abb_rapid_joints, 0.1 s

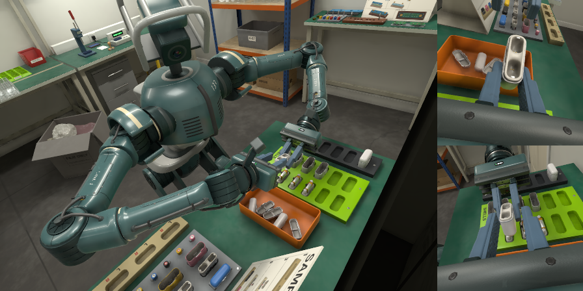R joints 93 55 -90 117 141 -36 126, 403 -25 178, 1 93 -37, 100 0 1, 30. L joints 93 57 -104 118 -22 29 -81, 394 35 117, 0 -95 -32, -100 0 -2, 21. Torso joints 264. Base. Camera 667 -430 643, -59 50 -63, 73 67 -15
T_ROB_R: MoveAbsJ [93.0,55.3,-90.3,117.1,140.5,-35.6,126.0], vmax, fine, tool0;
T_ROB_R: g_MoveTo 30.2;
T_ROB_L: MoveAbsJ [92.6,57.3,-104.2,118.1,-22.3,28.7,-80.6], vmax, fine, tool0;
T_ROB_L: g_MoveTo 21.3;
Set_torso [263.5];
Set_base [0.0,0.0,0.0];

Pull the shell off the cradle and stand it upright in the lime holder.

T_ROB_R: MoveAbsJ [91.2,55.8,-89.5,119.3,141.2,-33.0,125.3], vmax, fine, tool0;
T_ROB_L: MoveAbsJ [92.6,57.3,-104.2,118.1,-22.3,28.7,-80.7], vmax, fine, tool0;
T_ROB_L: g_MoveTo 0.3;
Set_base [-0.1,0.1,0.0];
